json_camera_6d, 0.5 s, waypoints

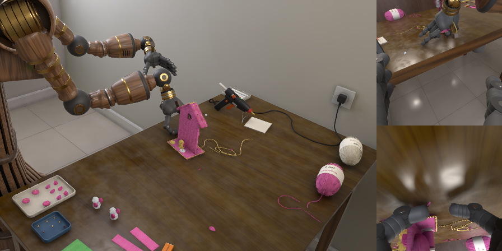R -29 25 1484, 33 93 17, 75 -36 55, 24, tips 0 -22 129, 23 103 129, 0 20 130, -23 101 131. L -137 -246 1705, 33 74 -58, -94 26 -21, 126, tips 0 76 145, 23 -74 147, 0 -74 146, -23 -74 146. Camera 814, 9 -84 -53
{"right": {"position": [-0.029, 0.025, 1.484], "rotation": [-0.577, 0.054, 0.815, 0.749, -0.365, 0.554], "gripper": 0.024, "thumb": [0.000, -0.022, 0.129], "index": [0.023, 0.103, 0.129], "middle": [0.000, 0.020, 0.130], "ring": [-0.023, 0.101, 0.131]}, "left": {"position": [-0.137, -0.246, 1.705], "rotation": [0.001, -0.618, -0.786, -0.943, 0.261, -0.207], "gripper": 0.126, "thumb": [0.000, 0.076, 0.145], "index": [0.023, -0.074, 0.147], "middle": [0.000, -0.074, 0.146], "ring": [-0.023, -0.074, 0.146]}}

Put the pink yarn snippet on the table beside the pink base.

{"right": {"position": [-0.025, 0.024, 1.487], "rotation": [-0.577, 0.054, 0.815, 0.749, -0.365, 0.554], "gripper": 0.024, "thumb": [0.000, -0.022, 0.129], "index": [0.023, 0.103, 0.129], "middle": [0.000, 0.020, 0.130], "ring": [-0.023, 0.103, 0.129]}, "left": {"position": [-0.137, -0.247, 1.705], "rotation": [0.001, -0.618, -0.786, -0.943, 0.261, -0.207], "gripper": 0.126, "thumb": [0.000, 0.076, 0.145], "index": [0.023, -0.074, 0.147], "middle": [0.000, -0.074, 0.147], "ring": [-0.023, -0.074, 0.147]}}
